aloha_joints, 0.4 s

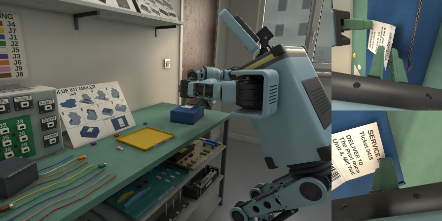R joints 122 13 -91 61 84 -78 -58, 680 -76 90, 23 6 -97, 93 28 24, 0. L joints 116 -2 -97 93 32 -97 14, 568 -75 103, 81 11 -57, -57 -9 -82, 10. Torso joints 357. Base. Camera -313 1072 441, 69 -67 -26, -70 -72 0
[2.030, -0.039, -1.693, 1.632, 0.559, -1.699, 0.246, 0.09, 2.125, 0.223, -1.596, 1.059, 1.464, -1.358, -1.010, 0.00, 0.357, 0.000, 0.000, 0.000]

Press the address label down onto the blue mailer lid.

[2.073, 0.073, -1.661, 1.919, 0.608, -1.853, 0.319, 0.17, 2.135, 0.238, -1.586, 1.086, 1.490, -1.401, -1.003, 0.00, 0.358, 0.000, 0.000, 0.000]
